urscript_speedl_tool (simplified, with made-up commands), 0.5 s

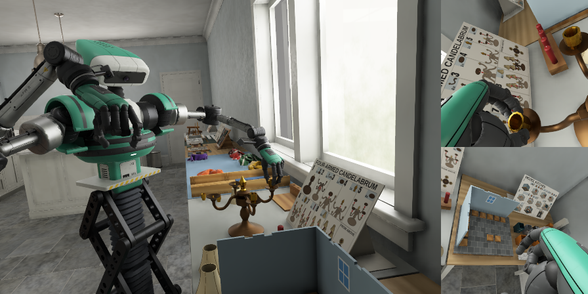R -227 75 611, 0 100 1, 93 1 -38, 40, tips 15 9 117, 15 85 118, 6 43 74, -10 40 66, -22 39 59. L 185 342 1139, 0 100 0, -51 -1 86, 19, tips 20 -31 124, 25 -66 125, 6 -64 124, -10 -41 58, -21 -40 53. Base. Camera 538, -1 16 99, 100 8 0

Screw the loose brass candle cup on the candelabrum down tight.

right: speedl(in_tool([0.000, 0.000, 0.000, 0.00, 0.00, 0.00]), a=5)
right: rq_move(147)
right: set_thumb([0.000, 0.000, 0.000])
right: set_index([0.000, 0.000, 0.000])
right: set_middle([0.000, 0.000, 0.000])
right: set_ring([0.000, 0.000, 0.000])
right: set_little([0.000, 0.000, 0.000])
left: speedl(in_tool([-0.002, -0.003, -0.002, 0.01, 0.00, 1.08]), a=5)
left: rq_move(249)
left: set_thumb([-0.002, 0.007, 0.006])
left: set_index([-0.001, 0.000, -0.001])
left: set_middle([-0.001, -0.006, 0.003])
left: set_ring([0.000, -0.002, -0.004])
left: set_little([-0.001, -0.003, -0.004])
set_base([0.000, 0.000, 0.000])
